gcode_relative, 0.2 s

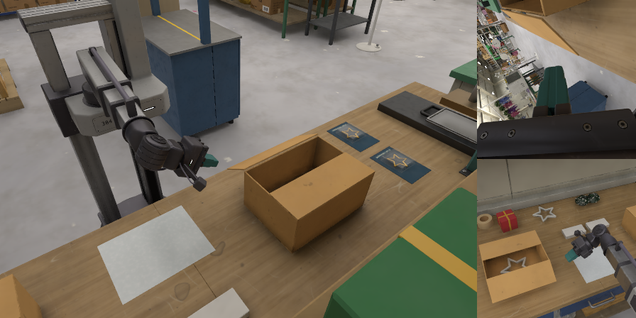R 599 115 182, 0 84 -55, 0 -55 -84, 0. Camera 1191 -216 750, -62 45 -64, 58 81 0

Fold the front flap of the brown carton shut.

G91 G1 X0.0 Y0.1 Z-20.2
